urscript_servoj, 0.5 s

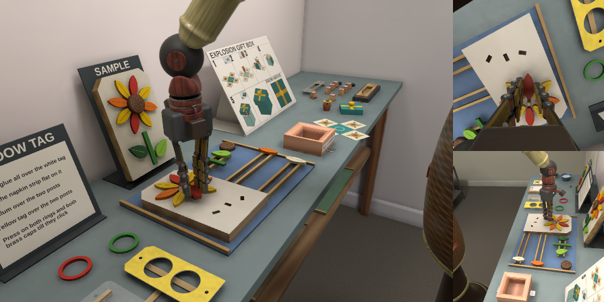R joints -35 46 23 75 -1 37 -131, 577 382 67, 0 -1 -100, 23 97 -1, 23. Torso joints 327. Camera 68 814 465, 62 -66 -43, -74 -68 -3
servoj([-0.6125, 0.7972, 0.4064, 1.3007, -0.0119, 0.6414, -2.2907])
rq_move(211)
set_torso([0.327])

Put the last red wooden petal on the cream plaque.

servoj([-0.6105, 0.8177, 0.4091, 1.2879, -0.0120, 0.6318, -2.2920])
rq_move(226)
